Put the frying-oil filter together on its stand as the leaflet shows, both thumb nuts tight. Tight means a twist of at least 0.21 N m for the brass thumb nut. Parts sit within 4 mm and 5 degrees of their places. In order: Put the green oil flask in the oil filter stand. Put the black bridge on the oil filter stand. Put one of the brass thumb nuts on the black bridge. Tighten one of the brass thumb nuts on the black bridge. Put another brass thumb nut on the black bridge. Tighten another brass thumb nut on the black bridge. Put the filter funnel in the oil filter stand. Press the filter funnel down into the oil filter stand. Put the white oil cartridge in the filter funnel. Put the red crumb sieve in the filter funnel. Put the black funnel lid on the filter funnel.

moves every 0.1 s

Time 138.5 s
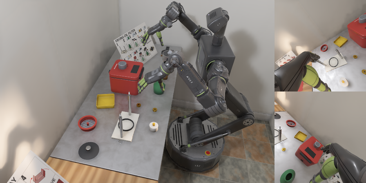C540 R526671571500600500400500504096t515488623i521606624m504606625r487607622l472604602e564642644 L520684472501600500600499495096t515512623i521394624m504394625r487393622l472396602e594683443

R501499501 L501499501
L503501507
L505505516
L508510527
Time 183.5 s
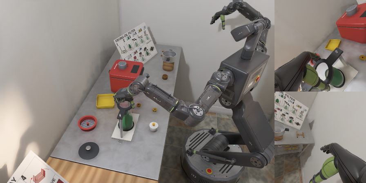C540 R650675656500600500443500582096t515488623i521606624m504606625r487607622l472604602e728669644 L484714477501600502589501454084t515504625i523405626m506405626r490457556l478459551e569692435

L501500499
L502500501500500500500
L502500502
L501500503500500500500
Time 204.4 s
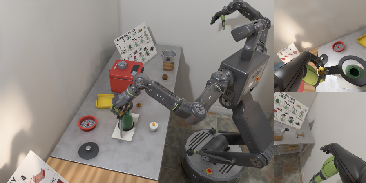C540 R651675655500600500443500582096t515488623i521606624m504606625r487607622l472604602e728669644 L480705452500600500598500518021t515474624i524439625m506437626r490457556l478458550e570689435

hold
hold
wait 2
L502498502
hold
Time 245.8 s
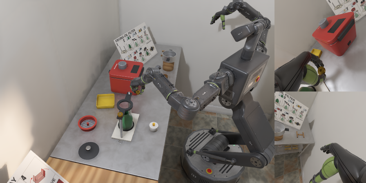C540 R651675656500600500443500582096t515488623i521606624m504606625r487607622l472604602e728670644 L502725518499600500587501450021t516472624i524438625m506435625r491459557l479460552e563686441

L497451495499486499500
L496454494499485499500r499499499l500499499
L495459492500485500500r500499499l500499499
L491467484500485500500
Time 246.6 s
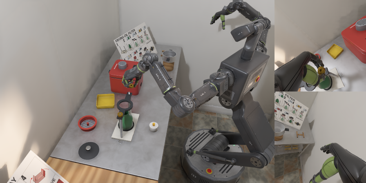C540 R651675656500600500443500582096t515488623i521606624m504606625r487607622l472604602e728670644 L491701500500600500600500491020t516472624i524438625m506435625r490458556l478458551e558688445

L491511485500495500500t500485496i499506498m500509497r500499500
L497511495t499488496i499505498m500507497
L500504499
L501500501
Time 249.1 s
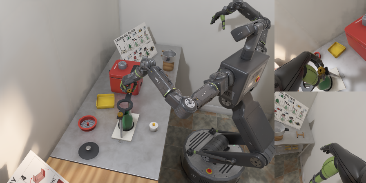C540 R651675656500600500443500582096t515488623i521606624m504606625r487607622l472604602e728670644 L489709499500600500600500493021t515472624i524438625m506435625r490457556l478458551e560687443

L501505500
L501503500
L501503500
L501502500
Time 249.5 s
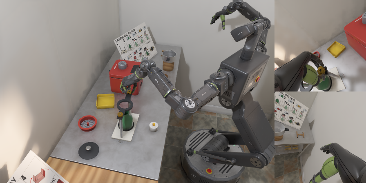C540 R651675656500600500443500582096t515488623i521606624m504606625r487607622l472604602e728670644 L489711499500600500600500493021t515472624i524438625m506435625r490457556l478458551e560688443

L501502500t501486496m500509497
L501503500t501484496i498507498m500510497
L501499500t501482495i498508498
Lm500511496
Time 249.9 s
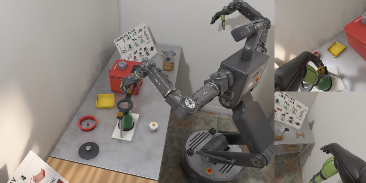C540 R651675656500600500443500582096t515488623i521606624m504606625r487607622l472604602e728670644 L489711499500600500600500493020t515471624i524438625m506434625r490457556l478458551e560688443

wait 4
Lt501486496i499506498m500509497
Lt500495499i500502499m500503499
Lt500501500i500499500m500499500
Lt500503500i500497500m500497500
Lt500505500i500495500m500495500
Lt500507500i500491500m500494500r500500503l500501504
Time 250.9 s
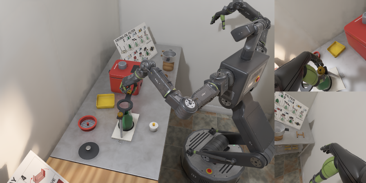C540 R651675656500600500443500582096t515488623i521606624m504606625r487607622l472604602e728670644 L489711499500600500600500493027t515475624i524434625m506431625r490457556l478458551e560688443

Lt500504500m500496500r500501504l500501503
Li500496500r500502507l501502506
Ll500501503
L500499500r500500503l500500503
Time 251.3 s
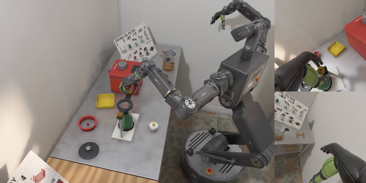C540 R651675656500600500443500582096t515488623i521606624m504606625r487607622l472604602e728670644 L489711499500600500600500493037t515479624i524427625m506427625r490459563l478461557e561688443

L499500499r500500502l500500502
L496500499r500500502l501501502
L494499499l501500501
L492499495r500501501l501500501
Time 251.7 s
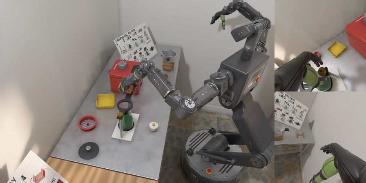C540 R651675656500600500443500582096t515488623i521606624m504606625r487607622l472604602e728670644 L487711498500600500600500493037t515480624i524427625m506427625r490459565l479461559e560688443

L489499490l500500501
L485499492t499496500
L483500498t499493500
L484500507t501491499
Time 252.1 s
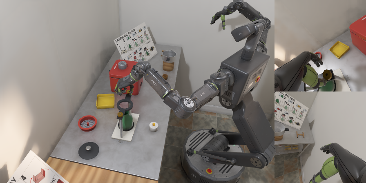C540 R651675655500600500443499582096t515488623i521606624m504606625r487607622l472604602e728670644 L482711495501600500600499493043t512485625i524427625m506427625r490460566l479461560e558688445

L488499515t503489499
L497499520t506490499
L506499521t510493500
L514499517t512500501
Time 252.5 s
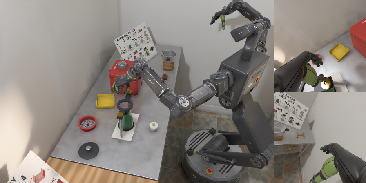C540 R650675655500600501443500582096t515488623i521606624m504606625r487607622l472604602e728670644 L479711500500600500600500493025t510468622i524427625m506427625r490460566l479461560e555690449

L519500509t510507502
L518500497t506511502
L514499487t501510502
L506499483t496507501
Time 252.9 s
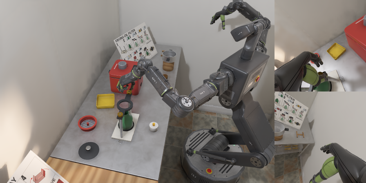C540 R651676656500600500444500583096t515488623i521606624m504606625r487607622l472604602e728670644 L486711501500600500600500493032t524474624i524427625m506427625r490460566l479461560e558688445

L498500482t493507501
L490500485t492503500
L484500491t491498500
L482500502t492492499
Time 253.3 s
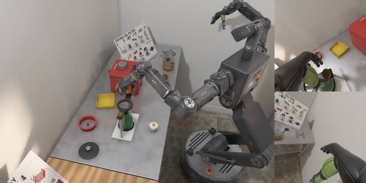C540 R651675656500600500443499582096t515488623i521606624m504606625r487607622l472604602e728670644 L483711495501600500600499493046t516489625i524427625m506427625r490460566l479461560e559688444

L485499510t495489499
L492499517t500487499
L500498520t505488499
L509498519t510492500
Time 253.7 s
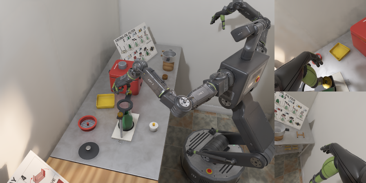C540 R650675655500600501443499582096t515488623i521606624m504606625r487607622l472604602e728670644 L479711499500600500600500493032t504474622i524427625m506427625r490460566l479461560e555690448

L516499515
L519500506t510507503
L519501495500500500500t509515504
L512501485t505518504
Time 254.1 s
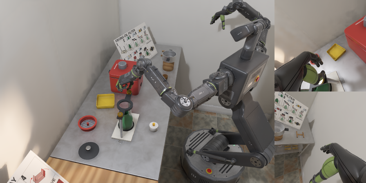C540 R651676656500600500444500583096t515488623i521606624m504606625r487607622l472604602e728670644 L485711503500600500600500493023t521466622i524427625m506427625r490460566l479461560e557689446

L504500480t499518503
L495500482t495513501
L487500487t494507500
L483500496t493500500
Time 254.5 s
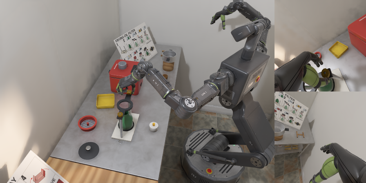C540 R651675656500600500443500582096t515488623i521606624m504606625r487607622l472604602e728670644 L484711496500600500600500493048t522490625i524427625m506427625r490460566l479461560e560688444

L483499505t493493500
L488499513t494487500
L494499519t499482500
L502499520t506480500
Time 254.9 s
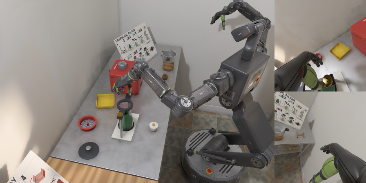C540 R651675655500600501443499582096t515488623i521606624m504606625r487607622l472604602e728670644 L480711498500600500600499493049t502491623i524427625m506427625r490460566l479461560e556689448

L510499519t514480500
L515499514t517483500
L517499508t519489500
L515499502t522495501
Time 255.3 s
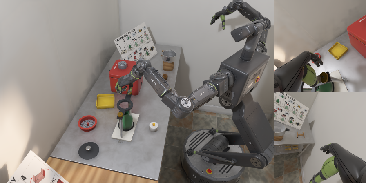C540 R650675655500600501443499582096t515488623i521606624m504606625r487607622l472604602e728670644 L484711499500600499600500493026t499468621i524427625m506427625r490460566l479461560e557689446

L510499497t523501502
L502499494t524508503
L495499495t522512503
L489499501t523513502
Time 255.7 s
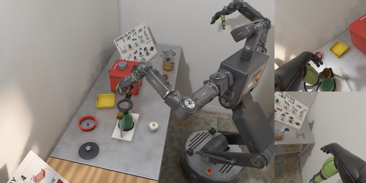C540 R651675655500600500444500583096t515488623i521606624m504606625r487607622l472604602e728670644 L484711495500600500600500493026t514468622i524427625m506427625r490460566l479461560e560687443

L486500506t519512501
L491500508t517508500
L497500509t515504500
Lt514503500
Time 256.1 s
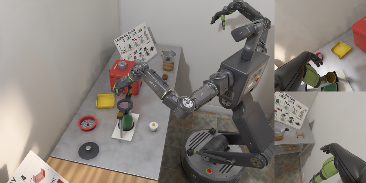C540 R651675655500600501443499582096t515488623i521606624m504606625r487607622l472604602e728670644 L480711494500600500600500493038t519480624i524427625m506427625r490460566l479461560e558688445

Lt513502500
L501500510t512501500
L498501515t511501500
L497501522
L502501525t513500500
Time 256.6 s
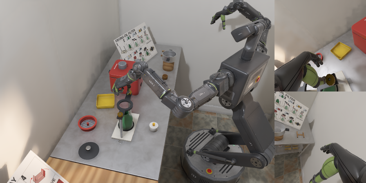C540 R651675655500600501443499582096t515488623i521606624m504606625r487607622l472604602e728670644 L479711496500600499600500493038t512481624i524427625m506427625r490460566l479461560e556689447

L508501526t517500500
L516501521t521503501
L521502510t514512502
L516498494t495504501
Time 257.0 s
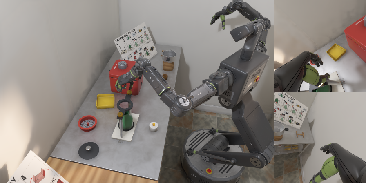C540 R651676656500600500444500583096t515488623i521606624m504606625r487607622l472604602e729670644 L484711504500600500600500492037t529479625i524427625m506427625r490460566l479461560e556689448

L510499485t488500500
L502500483t487499500
L495499485t493499499
L488499489t492496499
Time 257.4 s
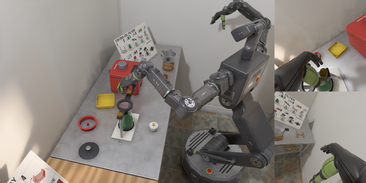C540 R651675656500600500444500583096t515488623i521606624m504606625r487607622l472604602e728670644 L486711497500600500600500493042t519485625i524427625m506427625r490460566l479461560e560687443

L483499495t493493499
L482499504t495490499
L485499513t500489499
L493499519t504490499
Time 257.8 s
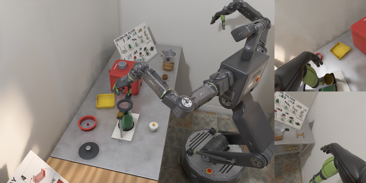C540 R651675655500600500443499582096t515488623i521606624m504606625r487607622l472604602e728670644 L479712496500600500600500493038t508480624i524427625m506427625r490460566l479461560e557689447

L503498522t507493499
L513498519t508498500
L519499512t508505502
L520499499t506509503
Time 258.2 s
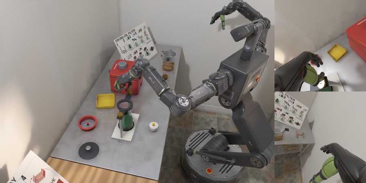C540 R650676656500600500443500583096t515488623i521606624m504606625r487607622l472604602e728670644 L482711503500600500600500493025t516467622i524427625m506427625r490460566l479461560e555689448

L518499489t503512503
L510499482t499512502
L500500480t496510501e509499489
L490500482t494506500
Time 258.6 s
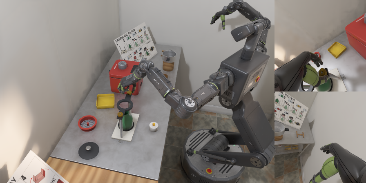C540 R651676656500600500444500583096t515488623i521606624m504606625r487607622l472604602e728670644 L487711498500600500600500493040t521483625i524427625m506427625r490460566l479461560e560687443

L483499489t493500499
L481499500t495497499
L483499510t498495499
L490499518t501494500
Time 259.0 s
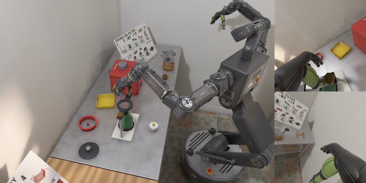C540 R651675655500600500443499582096t515488623i521606624m504606625r487607622l472604602e728670644 L479712495500600500600500493043t510485624i524427625m506427625r490460566l479461560e557689446

L499498522t504493500
L509498522t508495501
L517499518t511500501
L522500507t510507502
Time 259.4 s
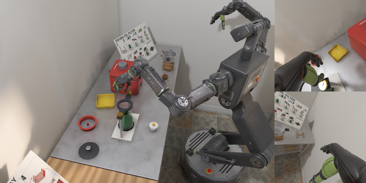C540 R650675656500600500443500582096t515488623i521606624m504606625r487607622l472604602e728670644 L481711503500600500600500493027t513470623i524427625m506427625r490460566l479461560e554690449

L522500495t506510502
L515499485t502509501
L506499480t498504500
L495499481t496502500
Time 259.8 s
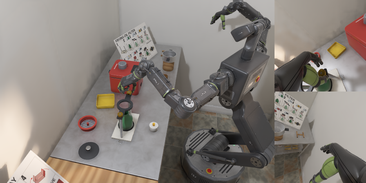C540 R651675656500600500444500583096t515488623i521606624m504606625r487607622l472604602e728670644 L487711498500600500600500493039t520481625i524427625m506427625r490460566l479461560e560688443

L487499486t495499500
L482500496t496497500
L481500505t497493500
L485499514t500494500
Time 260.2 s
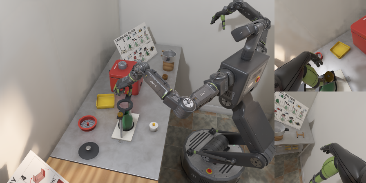C540 R651675655500600500443499582096t515488623i521606624m504606625r487607622l472604602e728670644 L480712495500600500600500493041t511484625i524427625m506427625r490460566l479461560e558688445

L492498520t503493499
L503499524t506494499
L513499523t508498500
L522499515t508504501
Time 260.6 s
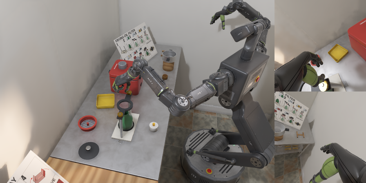C540 R650675656500600500443500582096t515488623i521606624m504606625r487607622l472604602e728670644 L480712503500600500600500493031t514473623i524427625m506427625r490460566l479461560e554690450

L525499502t504504501
L522499488t500503501
L515499480t498503500
L508500485
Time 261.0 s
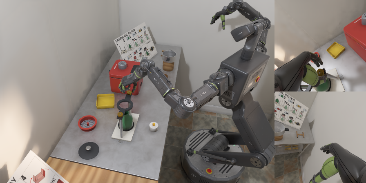C540 R651675656500600500443500582096t515488623i521606624m504606625r487607622l472604602e728670644 L489711500500600500600500493036t517478624i524427625m506427625r490460566l479461560e560687443

L503501495
Lt499500500
hold
hold
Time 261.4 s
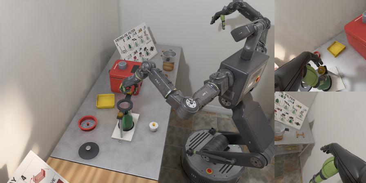C540 R651675656500600500443500582096t515488623i521606624m504606625r487607622l472604602e728670644 L489712499500600500600500493036t515479624i524427625m506427625r490460566l479461560e562687442

hold
Lt500495500i500505500m500506500
Lt500498500i500501500m500502500
Lt501487498i499506499m500506498r500499499l500500498
Lt500497500i500504500m500505500r500500501l501500500
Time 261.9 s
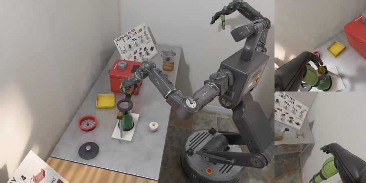C540 R651675656500600500443500582096t515488623i521606624m504606625r487607622l472604602e728670644 L489712499500600500600500493028t515474624i524430625m506431625r490460565l478461559e562687442

Lt500501500r500500501
Lt500504501i500503501m500498501l500500501
Li500504500
Lt500497500i500501500m500503499
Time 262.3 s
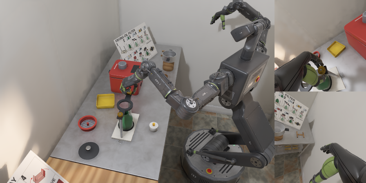C540 R651675656500600500443500582096t515488623i521606624m504606625r487607622l472604602e728670644 L489712499500600500600500493028t515476625i524435626m506432626r490460566l479461560e561687442

Lt501483496i499507498m500510497r500500498l500500498
Lt503472490i498513495m500516494r500500497l501500497
Lt502477492i498512496m500512495
L501498500t501478493m499513496r500500497l501499497
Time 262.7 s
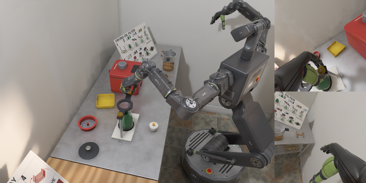C540 R651675656500600500443500582096t515488623i521606624m504606625r487607622l472604602e728670644 L489712499500600500600500493021t516471624i524436625m507435625r490460564l479461557e561687442

Lm499513495r500500497
Lr500500497l500500498
L501498500500502500500t501479493m500512495r500500497l500500498
L501498500500512500500
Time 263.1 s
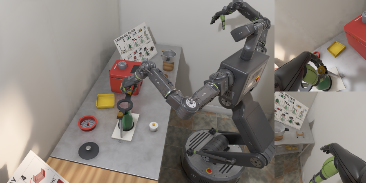C540 R650675656500600500443500582096t515488623i521606624m504606625r487607622l472604602e728670644 L489712499500600500600500492021t516472624i524436625m506436625r491460560l479460554e562687442

L501498500500523500500t500480493i499510497r500499497l500499498
L501498500500531500500t500477492i498512497m499513495l500499498
L501498500500535501500t499474491i498513496m499514495e503504496
L501498501500536501500t499472489i498515495m500515494r499499499l500499499
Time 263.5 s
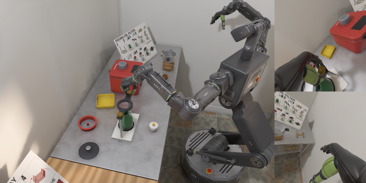C540 R651675655500600500443500582096t515488623i521606624m504606625r487607622l472604602e728670644 L489712498500600500587500451021t519472624i523435625m505437625r491459557l479459552e564687440

L501499501500535500500m500513494r499499499l500499499
L502499501500534500500t496474490i498515495
L503498502500531500500t497476491i498515495m500510495r500499499
L503498503500520500500t496477492m501509496
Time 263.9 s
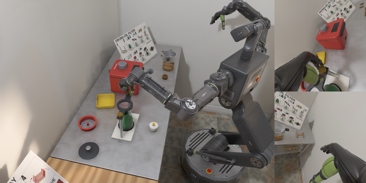C540 R650675655500600500443500582096t515488623i521606624m504606625r487607622l472604602e728670644 L489712498500600500554500416019t518471624i523434626m505439624r490458556l478458551e561688442

Lt495478492m501508496r500499499
Lt495478492i499515495m501507497
Lt494479493
L505498503499503500500t494480493i499514495m500506497
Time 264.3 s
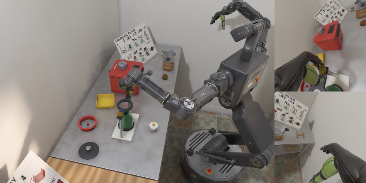C540 R650675655500600500443500582096t515488623i521606624m504606625r487607622l472604602e728670644 L488712498500600501549501413020t518471624i523434626m506439625r490457556l478458551e560688443

L506498503499509500500i499514496
L506498503500513500500t494480493i499513496
L506498503500510500500
L505498503t495478492i498513496m501509496
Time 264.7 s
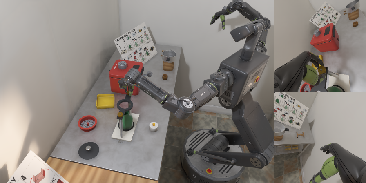C540 R650675655500600500443500582096t515488623i521606624m504606625r487607622l472604602e728670644 L489712498499600501538501408019t517471624i525435625m505438625r490457556l478458551e559689445

hold
Lt495477492i497513496m501510496
hold
Lt494477492
L502498501500500500500
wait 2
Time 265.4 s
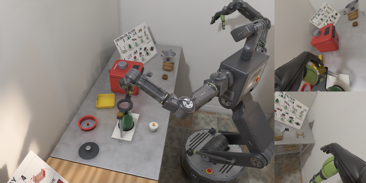C540 R651675656500600500444500583096t515488623i521606624m504606625r487607622l472604602e728670644 L489712498499600501539501408019t517471624i524435625m505438625r490457556l478458551e559689445

hold
L501499500500500500500
hold
Lt493478492
hold
Lt496479493i498513496
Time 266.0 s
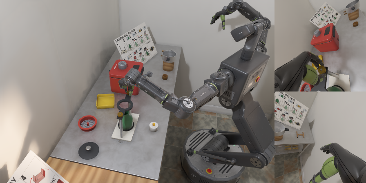C540 R651675656500600500443500583096t515488623i521606624m504606625r487607622l472604602e728670644 L489712498499600501539501408019t516471624i524435625m505438625r490457556l478458551e559689444

R495502499 L502498502499501500500t496490497i499506498m501505498
R487506498500499500500 L504498503499503499500t500501500i499500500m500499500
R476511496500498500500 L504498503t500502500i500497500m500498500
R466515495500497500500 Lt500504500i500496500m500496500
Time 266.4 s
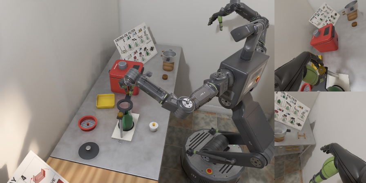C540 R644678654500600500442500582096t515488623i521606624m504606625r487607622l472604602e724669645 L489712498500600500537500407024t517473624i524434626m504435625r490457556l478458551e558689445

R460519493500497500500 L504497502t499511500i500489500m500488500r500501502l500501502
R456520492500497501500 Lt499511500i500491500m501487500r500501504l500501503
R454520491500497501500 L501492500t499506500m501492500r500503505l501502506
R453520491500497500500e463495506 L500483500m501498500r500501506
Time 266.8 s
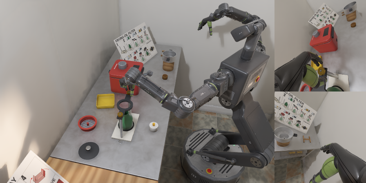C540 R625687650500600500438500579096t515488623i521606624m504606625r487607622l472604602e710667649 L490710499500600500537500407045t515484624i524424625m505423625r490459560l478460554e558689445

R453521491500496500500e462496504 L506476506500499500500m501501500l500500503
R454521492500496501500 L515473514500496500500r500499503l500500502
R455520492500497501500 L524474523499493500500r500500502l500500502
R455520492500497501500 L530477529500491500500r500500502
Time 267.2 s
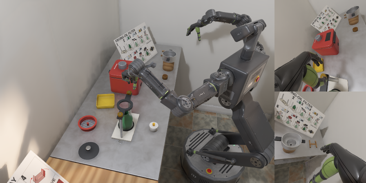C540 R604696646501600500434501575096t515488623i521606624m504606625r487607622l472604602e692666650 L495700505500600500542500409044t515483624i524423625m506424625r490459564l478460558e556689447

R455520491500497501500 L532480532500490500500i499500500
R454520491501497501500 L533481532500490500500
R454520491501496501500 L533481532501490500500
R455520491500496501500 L533481532501490500500
